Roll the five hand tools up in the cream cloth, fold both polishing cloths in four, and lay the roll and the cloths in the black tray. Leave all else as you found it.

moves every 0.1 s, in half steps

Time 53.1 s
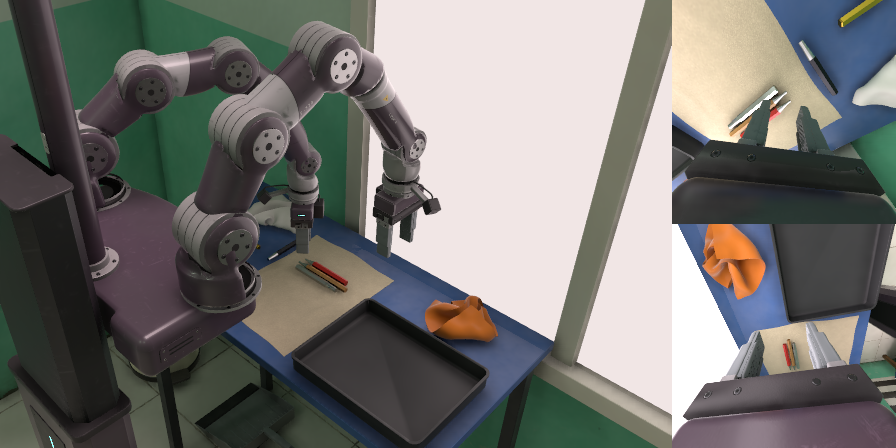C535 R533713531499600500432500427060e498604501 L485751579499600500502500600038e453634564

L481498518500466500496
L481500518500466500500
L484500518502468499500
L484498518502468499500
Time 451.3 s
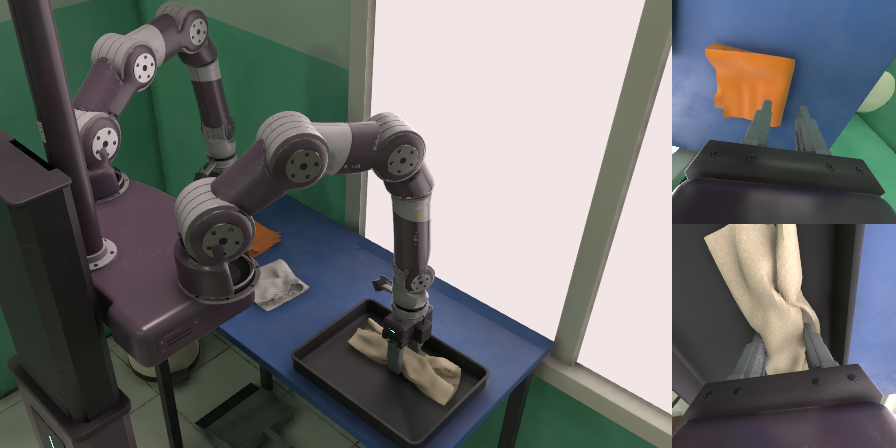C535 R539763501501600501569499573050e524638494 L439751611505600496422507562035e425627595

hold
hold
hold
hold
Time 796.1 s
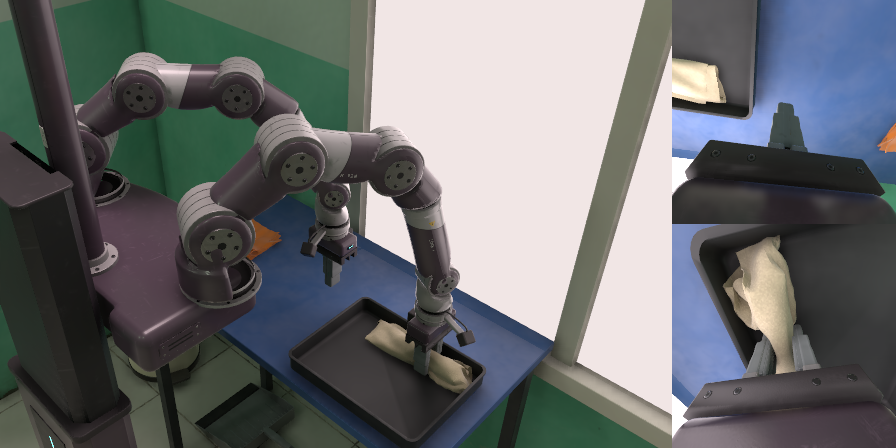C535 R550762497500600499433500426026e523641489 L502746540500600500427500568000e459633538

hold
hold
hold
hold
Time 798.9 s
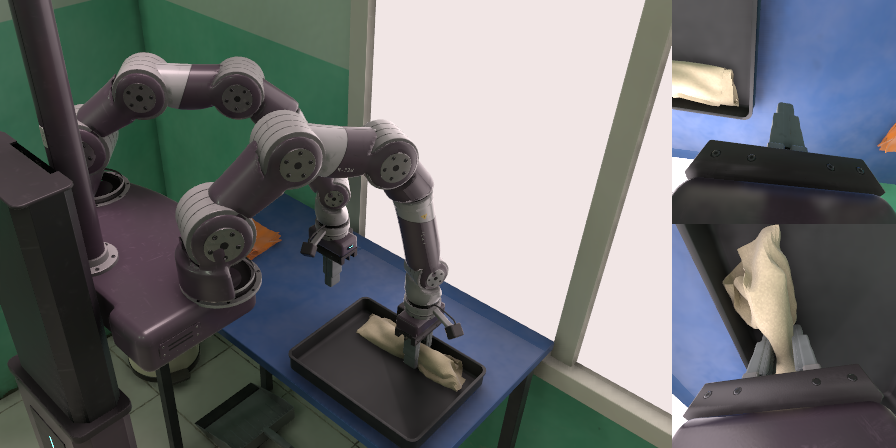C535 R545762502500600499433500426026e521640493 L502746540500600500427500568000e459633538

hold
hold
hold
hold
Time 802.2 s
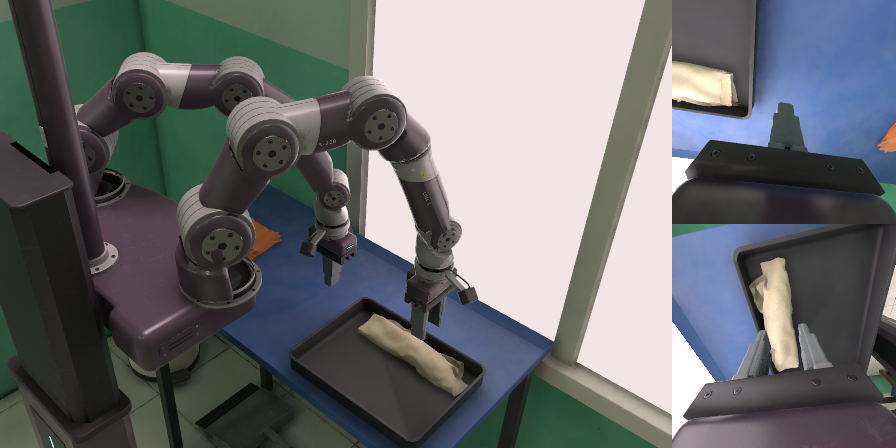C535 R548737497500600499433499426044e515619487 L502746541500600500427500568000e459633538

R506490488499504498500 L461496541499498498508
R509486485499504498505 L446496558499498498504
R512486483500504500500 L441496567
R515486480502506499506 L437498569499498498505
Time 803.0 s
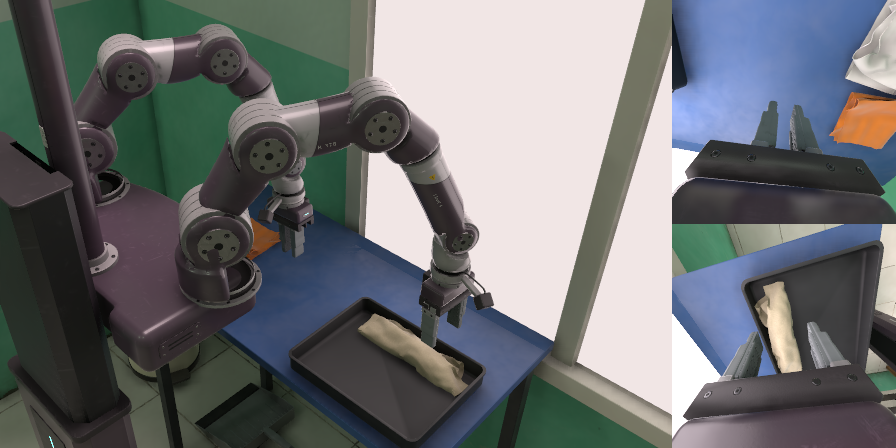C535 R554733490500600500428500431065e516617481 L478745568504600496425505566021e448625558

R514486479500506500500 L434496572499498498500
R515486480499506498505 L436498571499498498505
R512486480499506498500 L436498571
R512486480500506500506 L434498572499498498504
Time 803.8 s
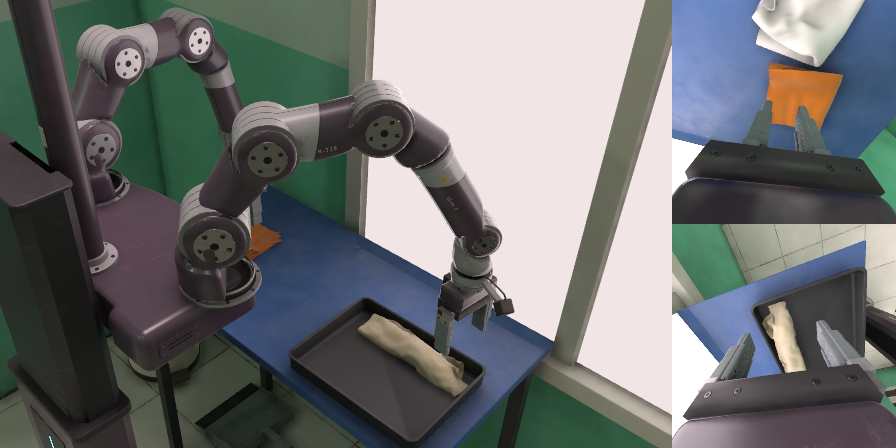C535 R561727481500600500422500437088e518616475 L452747598508599493424510564034e428626581

R514486482499504498500 L440528562498498497500
R512486483499504498500 L443528557499498498500
R509490485500504500500 L458522543499498498500
R504494489 L474514528
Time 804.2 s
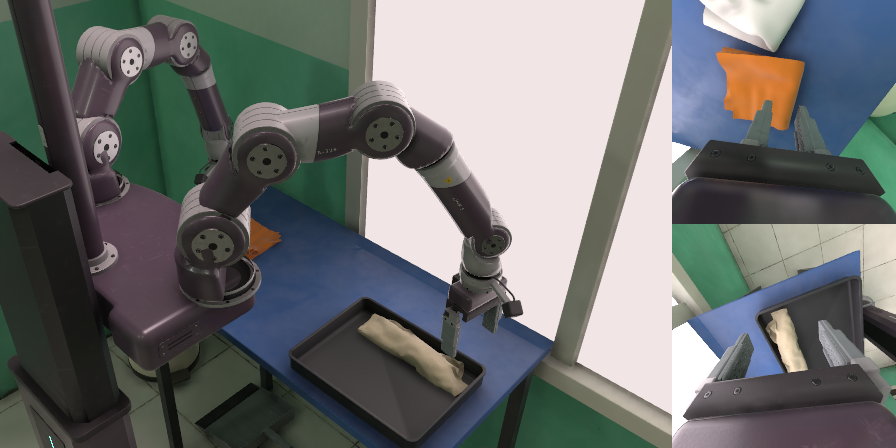C535 R564725478500600500421500439093e518616473 L441752609510599491423514563034e420633590

L487504513
hold
hold
L499500498
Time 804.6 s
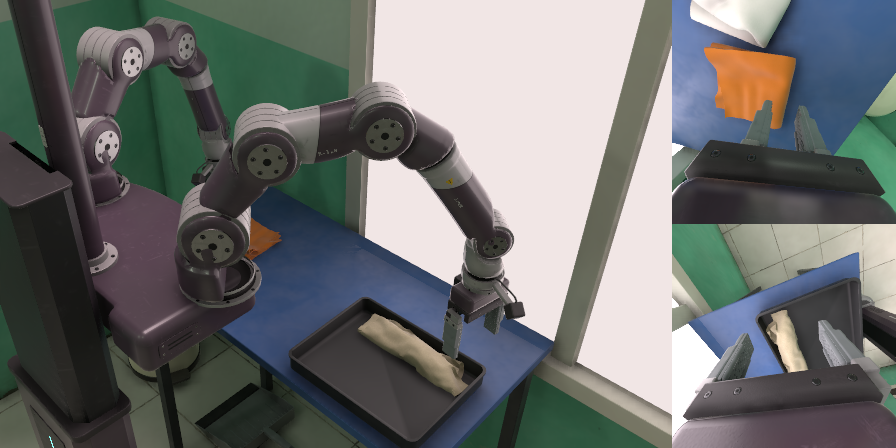C535 R564725477500600500420500440093e518616473 L439753612510599491423514563034e419633591

hold
hold
L499502498
R499498498 L499506498
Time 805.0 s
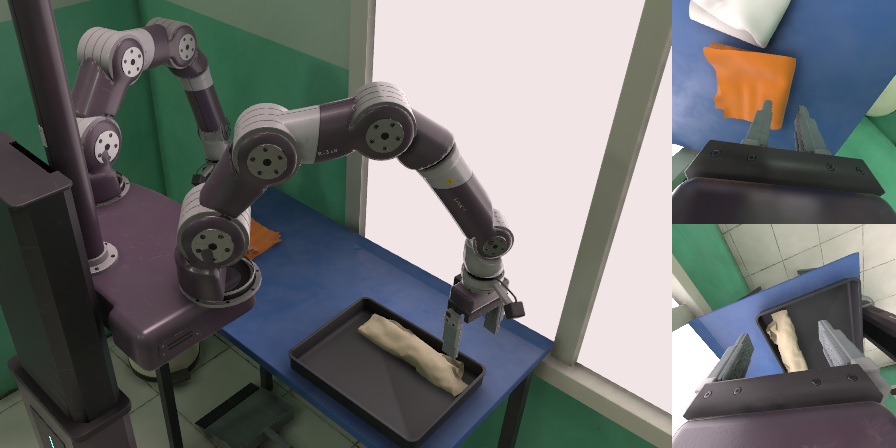C535 R564725477500600500420500439093e518616473 L439754612510599491423514563034e419634591

L500514497
L500520497
L502524496
L500524497499498498500
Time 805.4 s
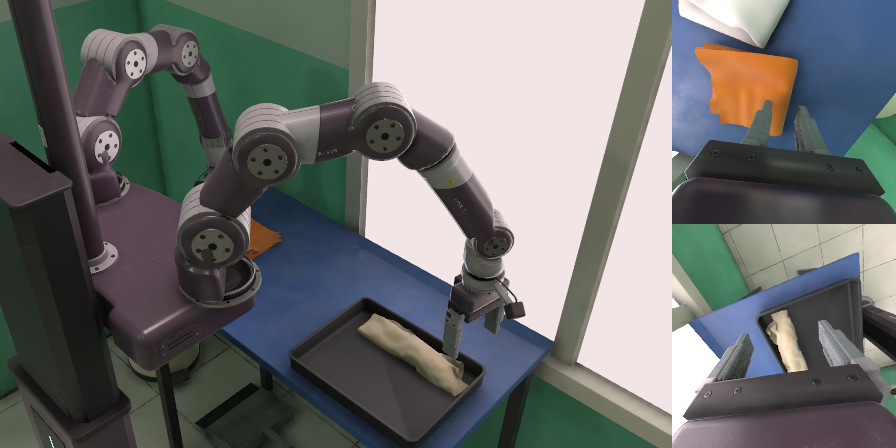C535 R564725477500600500420500439093e518616473 L440758611510599491423514563034e420638592

L499524496
L499520498500500500500
L499514498
L498508501
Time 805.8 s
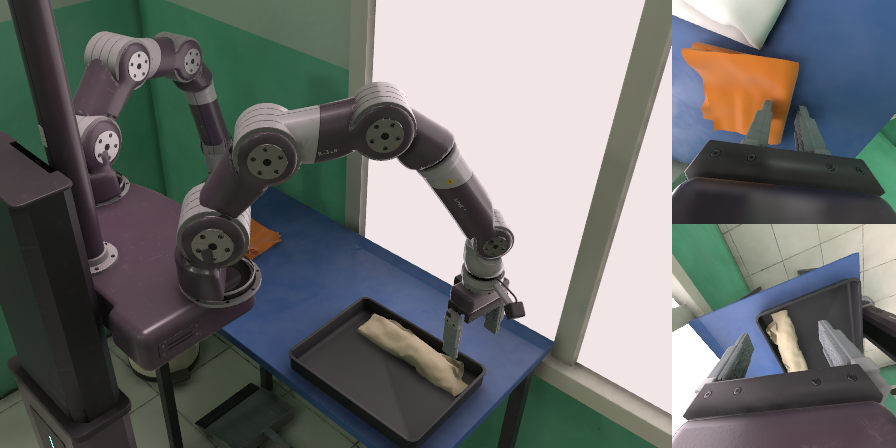C535 R564725477500600500420500439093e518616473 L440763611510599490423514562034e420642593

hold
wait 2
L499500498
hold
hold
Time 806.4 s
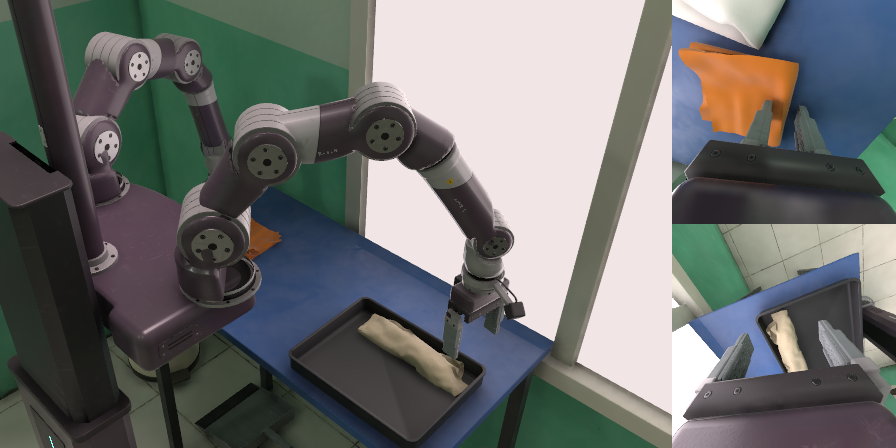C535 R564725477500600500420500439093e518616473 L440763611510599490423514562034e420643593

L499500498
L499502498
hold
L498502501
L500502500500500500495
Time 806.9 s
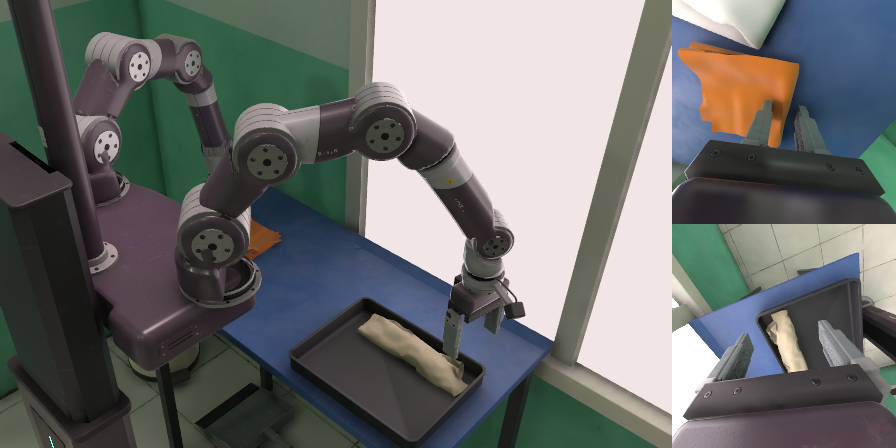C535 R564725477500600500420500439093e518616473 L440764611510599490423514562034e421643593

L502502499
L503500498499500498489
L503500495
L503498495500500500494
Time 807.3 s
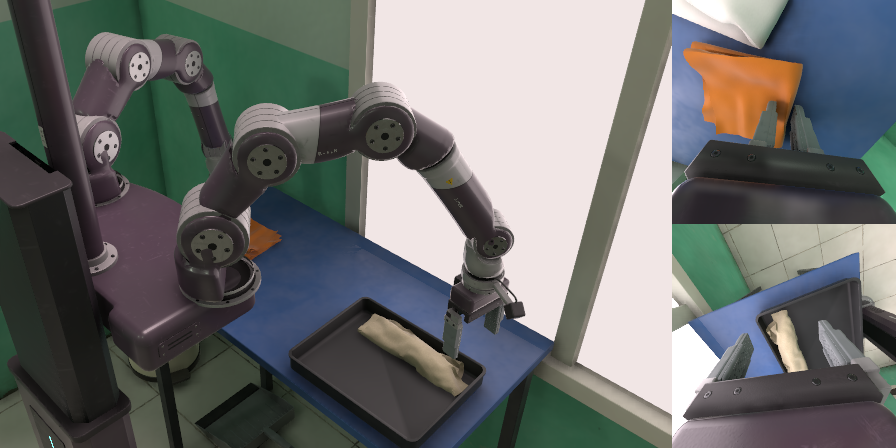C535 R564725477500600500420500439093e518616473 L441764610510599490423514562023e421643593

L503500495
L503500495500500500491
L503498495500500500491
L503500495500500500497
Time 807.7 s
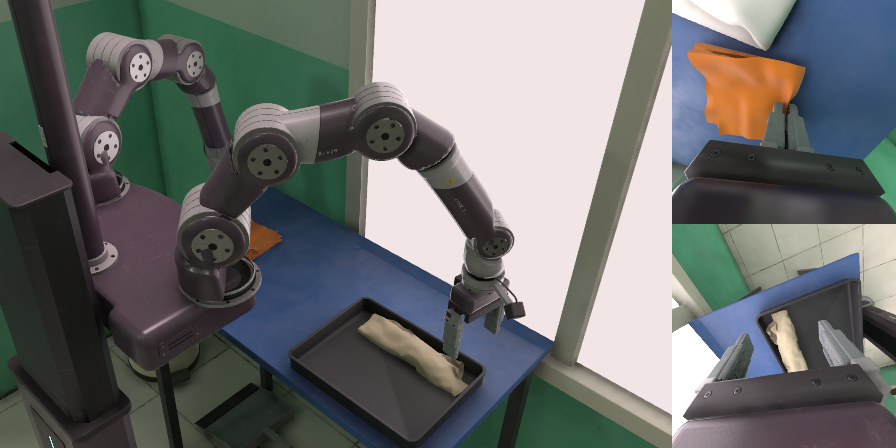C535 R564725477500600500420500439093e518616473 L442764609510599490423514562007e422643592

L502500496
L502500496
L502500496
L502502496
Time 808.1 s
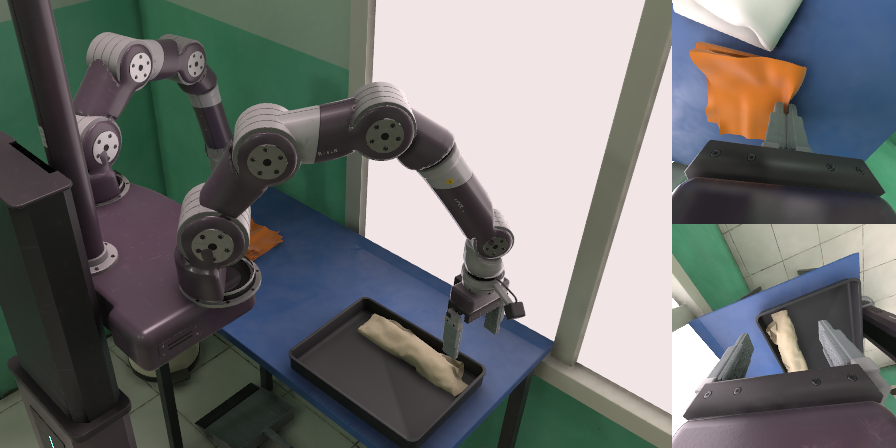C535 R564725477500600500420500439093e518616473 L443764609510599490423514562005e423643592

hold
L499500498
hold
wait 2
L499494498
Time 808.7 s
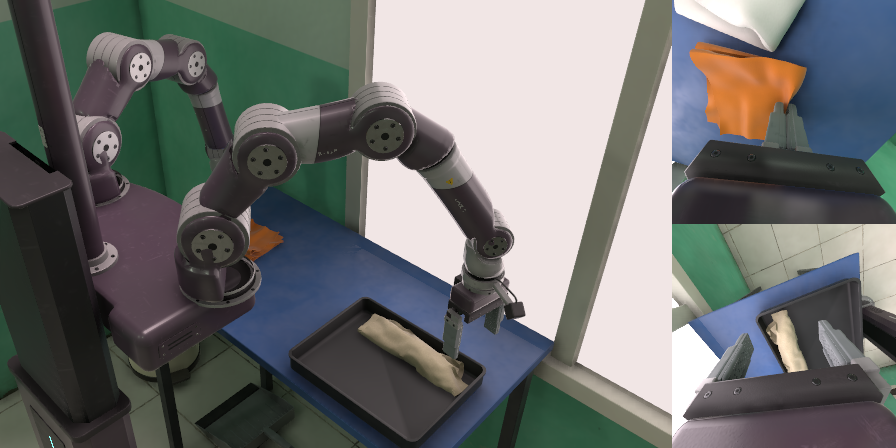C535 R564725477500600500420500439093e518616473 L443764609510599490423514562005e423643591

L500486497
L503474495
L505462493502502499500
L507456489
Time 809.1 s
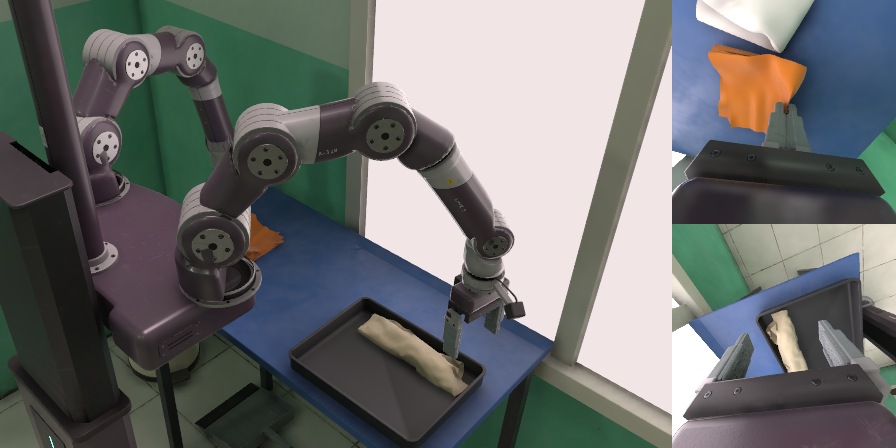C535 R564725477500600500420500439093e518616473 L444757607510599491423514563005e423638590

L509456488
L510456487
L513458487
L516458485
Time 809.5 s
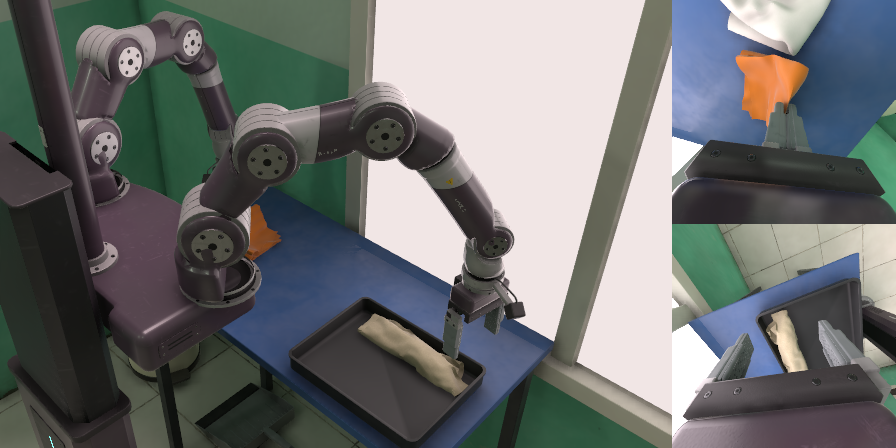C535 R564725477500600500420500439093e518616473 L447748605510599491423514563005e424629586

L515458483
L516460482
L518462481499502498500
L520462480498502497500
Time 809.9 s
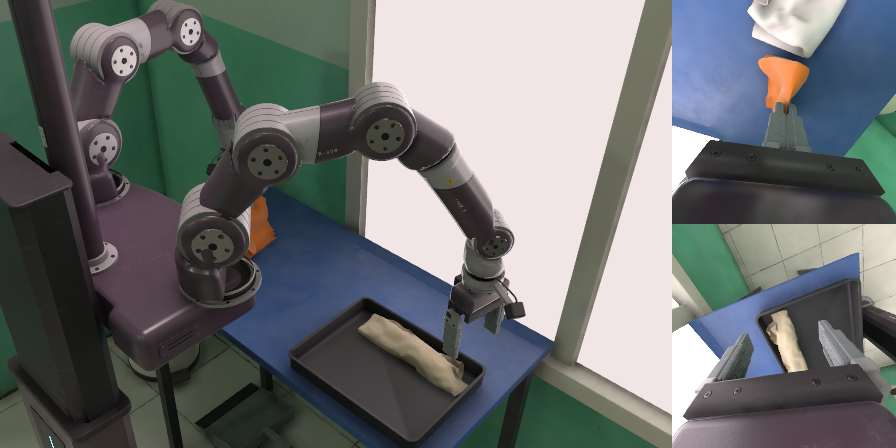C535 R564725477500600500420500439093e518616473 L451741601511599491424514563005e425622581

L518464478
L520464477499502498500
L519464475498502497500
L519466475496502498500
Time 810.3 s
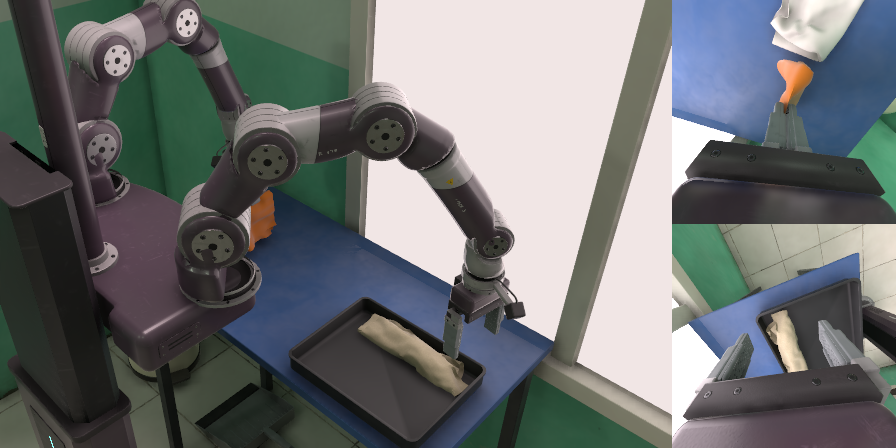C535 R565725477500600500420500439093e518616473 L456732595512599490425516564005e425616576

L520466477
L522466476499504498500
L521470471
L521472468
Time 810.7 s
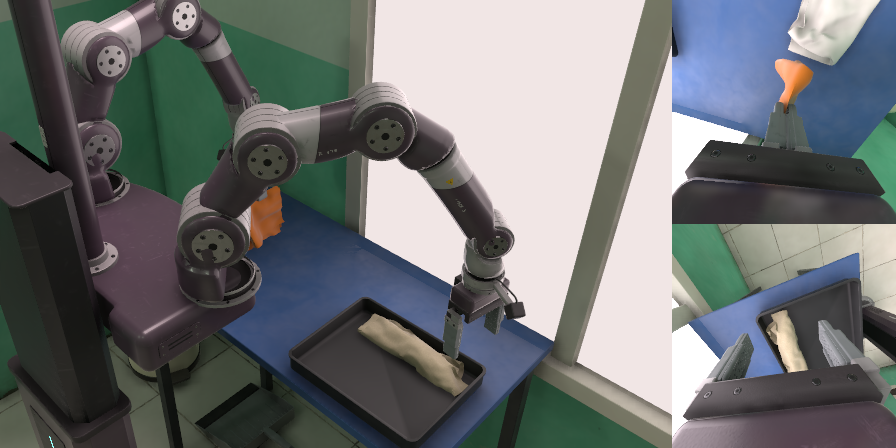C535 R565725477500600500420500439093e518616473 L461725590512599489426517565005e426611571

L520472467499500498500
L520476467
L521478466
L520478467
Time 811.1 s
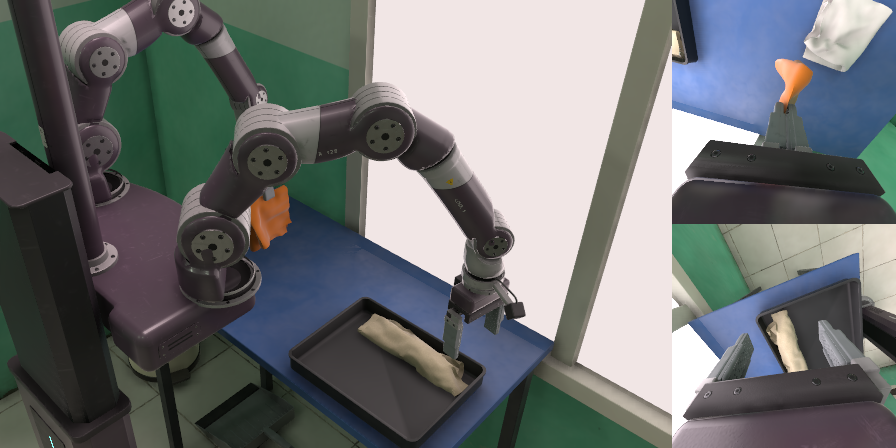C535 R564725477500600500420500439093e518616473 L465721583513599489426517565005e427607565

L517480469
L513486477
L509490485
L502494493
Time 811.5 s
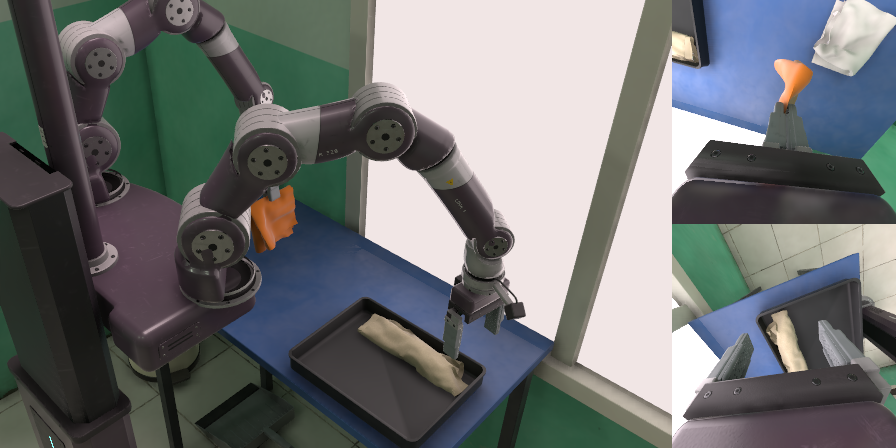C535 R565725477500600500420500439093e518616473 L469717578513599489426517565005e428605561

hold
hold
hold
hold
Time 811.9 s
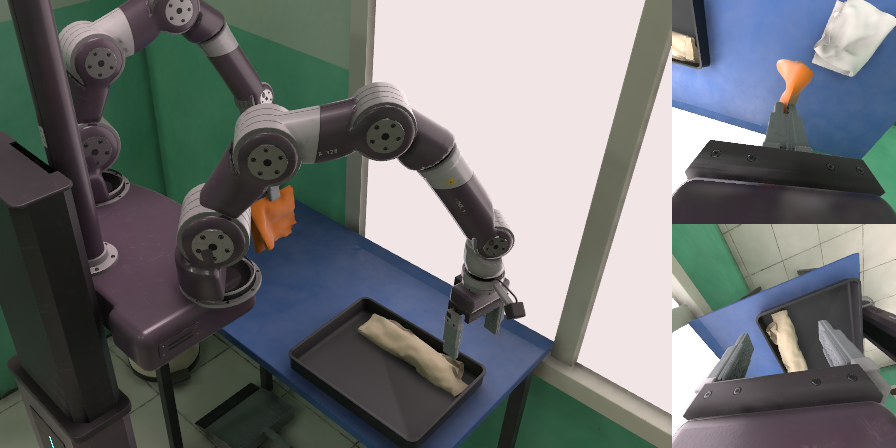C535 R565725477500600500420500439093e518616473 L469717578513599489426517565005e428604561

hold
hold
hold
hold
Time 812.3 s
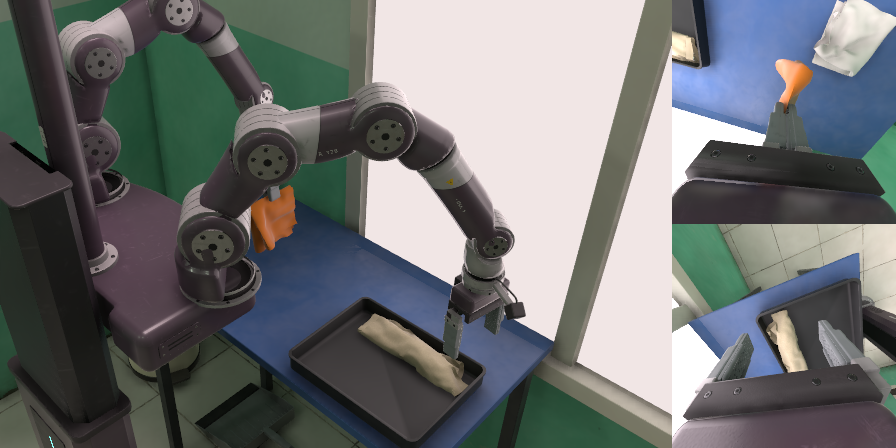C535 R565725477500600500420500439093e518616473 L469717578513599489426517565005e428604561

hold
hold
hold
hold
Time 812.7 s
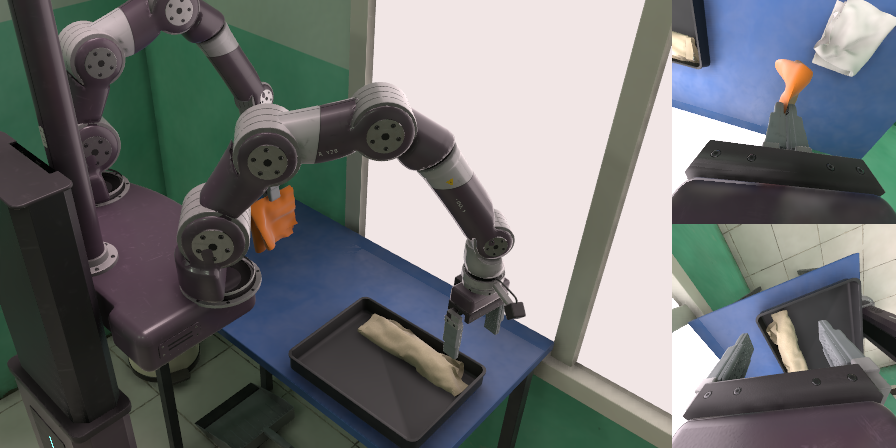C535 R565725477500600500420500439093e518616473 L469717578513599489426517565005e428604561

hold
hold
hold
hold
hold
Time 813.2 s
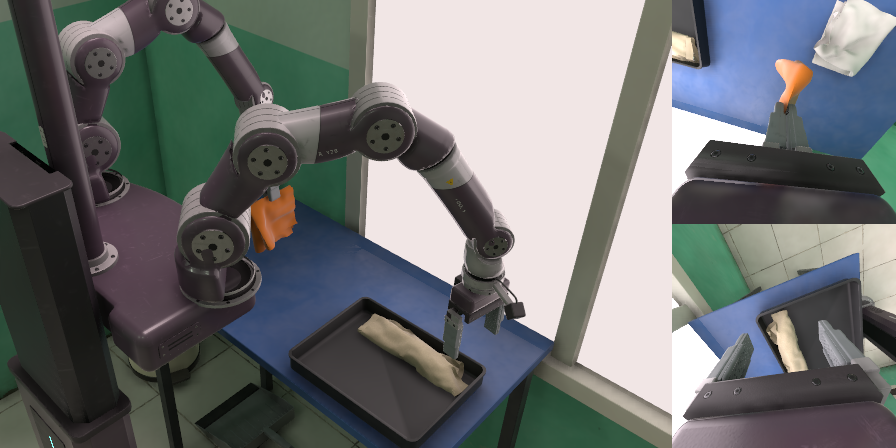C535 R565725477500600500420500439093e518616473 L469717578513599489426517565005e428604561

B500494500
B500481500
B500467500
B500456500
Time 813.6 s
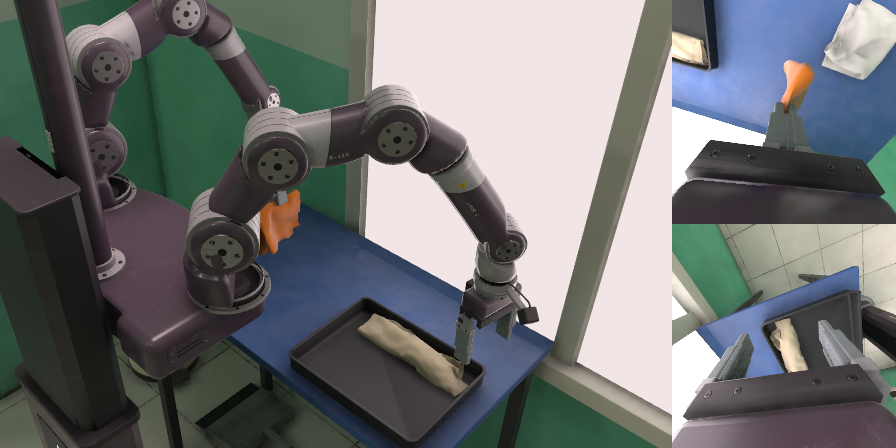C535 R569724473501600499420500439093e524616468 L473718574514598488426518565005e433604556

B500450500
B500452500
B500461500
B500476500
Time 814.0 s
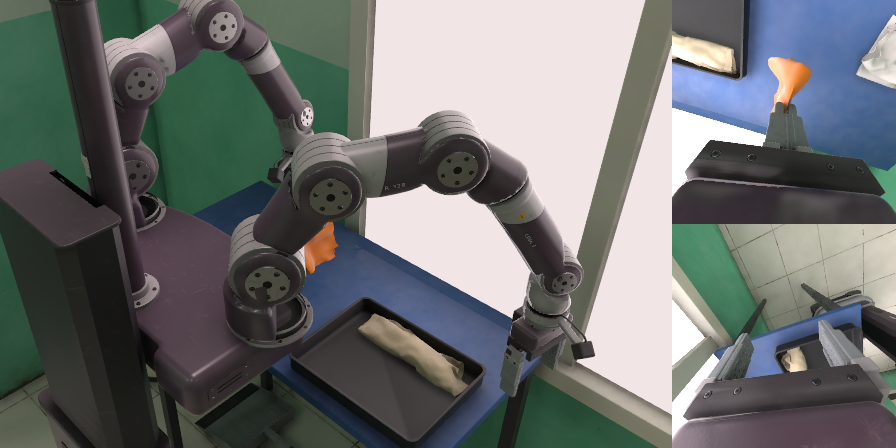C535 R586725456500600500420500440093e538616454 L491717557512599489426516565005e448604542

hold
hold
hold
hold
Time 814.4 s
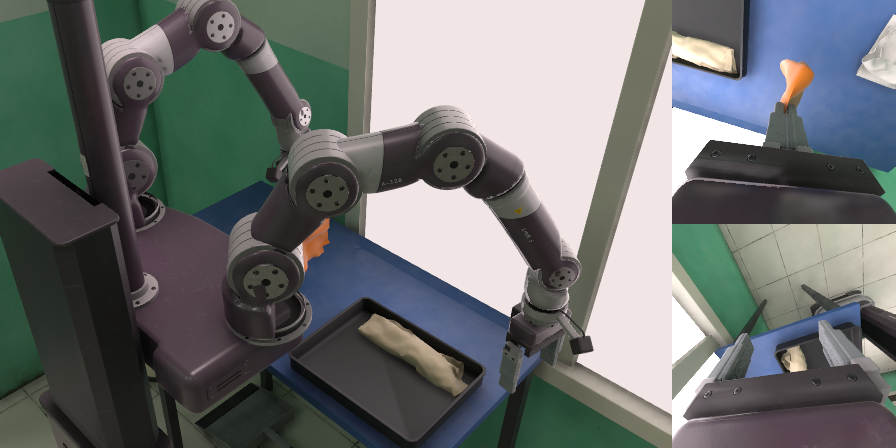C535 R585724458500600499420500439093e539615453 L489718558513598488426518565005e449604541

hold
hold
hold
hold
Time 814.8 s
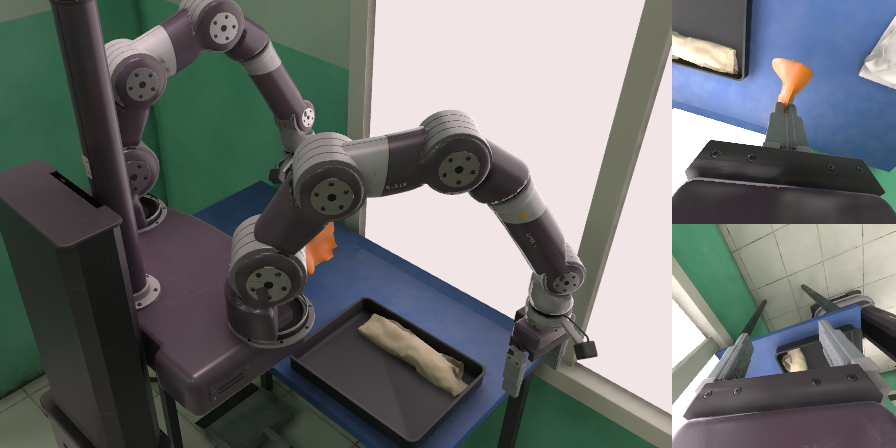C535 R586725456500600500420500440093e540616453 L491717557513599489426517565005e449604541

hold
hold
hold
hold
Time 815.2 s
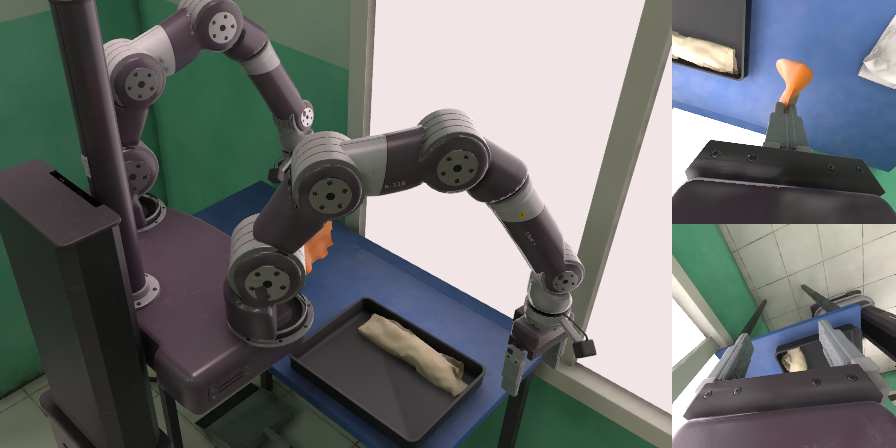C535 R586725457500600500420500439093e540616453 L490717558513599489426517565005e449604541

hold
hold
L498498491
L503500478
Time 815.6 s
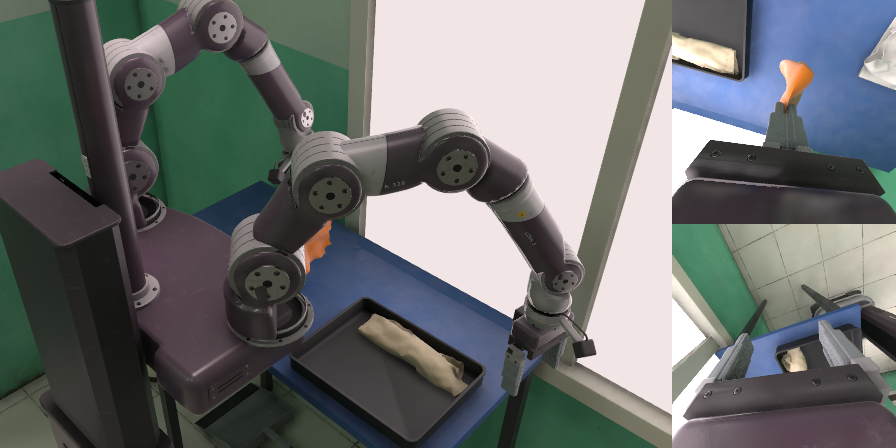C535 R586725457500600500420500439093e540616453 L491718556513599489426517565005e449604540

L509500460500502500500
L514500446
L515500438499502498500
L517500434499502498500
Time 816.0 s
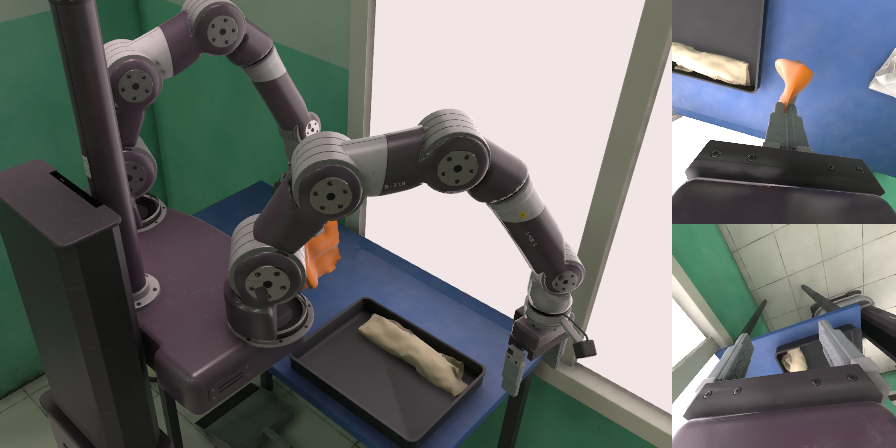C535 R586725457500600500420500439093e540616453 L494718544513599489427517566005e451603535

L517500434
L518500435499502498500
L518500432
L519500434497502500500
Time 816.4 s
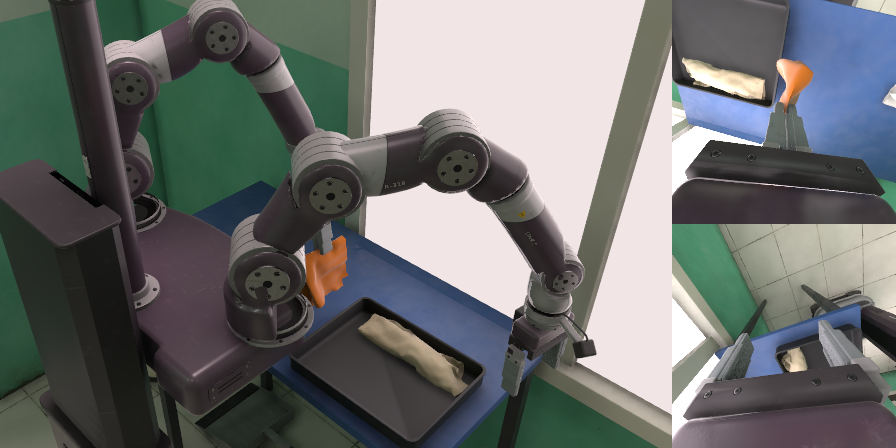C535 R586725457500600500420500439093e540616453 L498718530513599489427517566005e454603527

L522500434
L526500436499502498500
L529500439
L532498440
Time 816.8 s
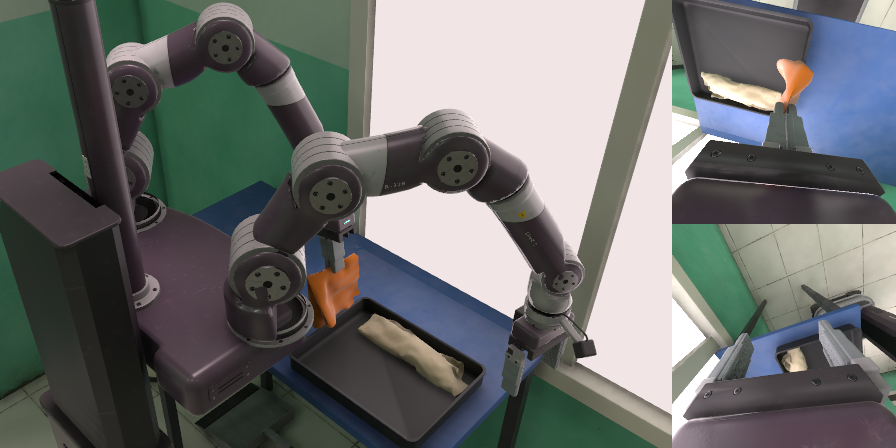C535 R586725457500600500420500439093e540616453 L505719516513599489428517567005e458604519

L534498440
L536500442
L536500442
L536500442
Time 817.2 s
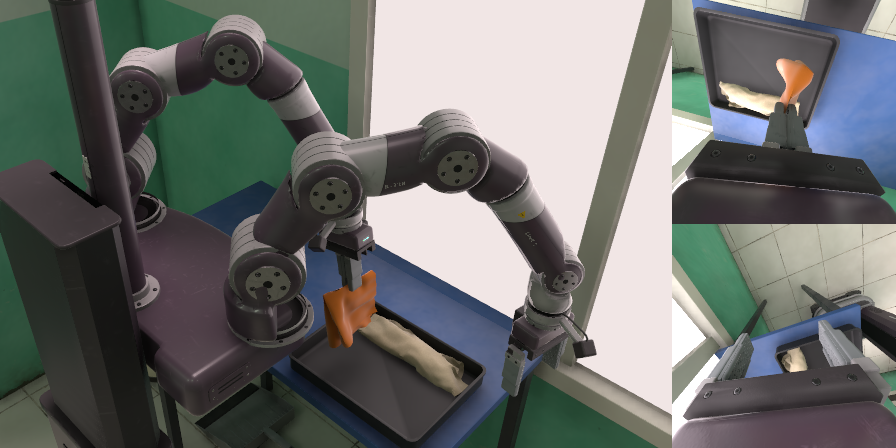C535 R586725457500600500420500439093e540616453 L513719503512599489428517567005e463606512

L536500442
L537500443
L537502443
L538504445
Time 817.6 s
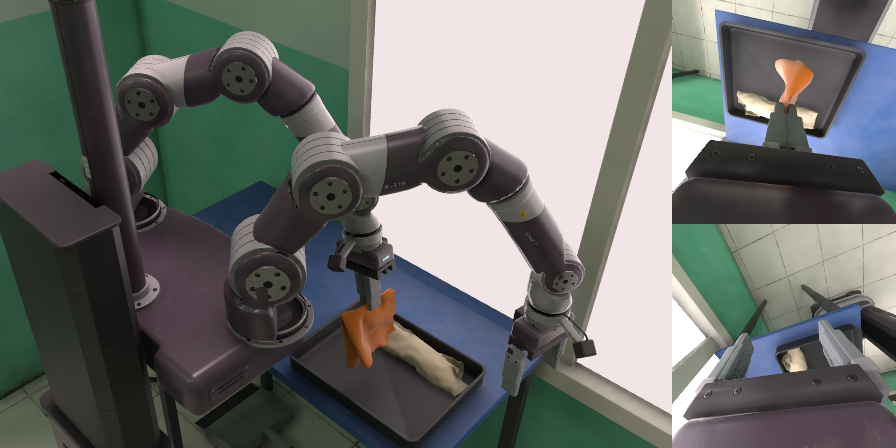C535 R586725457500600500420500439093e540616453 L521720491512599489428517567005e468610505

L542506447
L543506448
L546508451
L547510453
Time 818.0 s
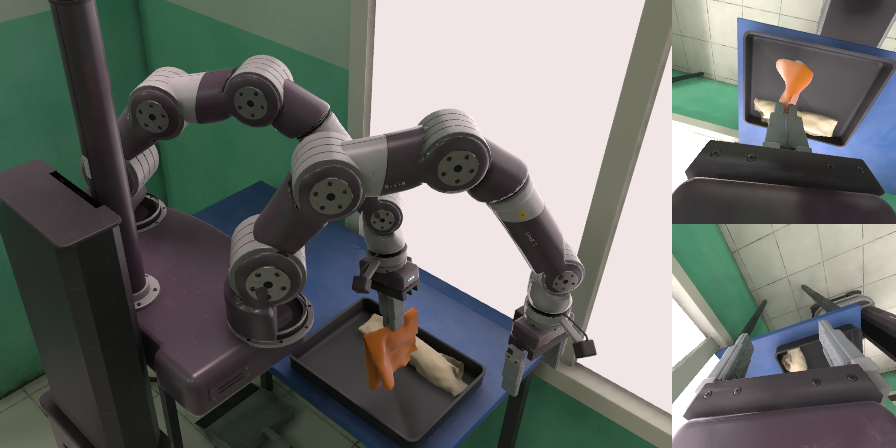C535 R586725457500600500420500439093e540616453 L531722480512599489428517567005e473617499

L547512453
L545514454
L541520458
L534526466
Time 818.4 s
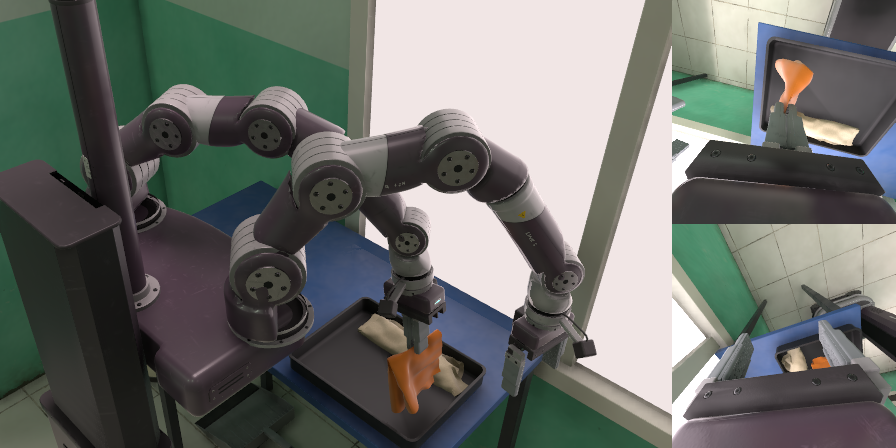C535 R586725457500600500420500439093e539616453 L541726470512599489428516567005e479627494

L521526478
L508522491
L500512497
hold
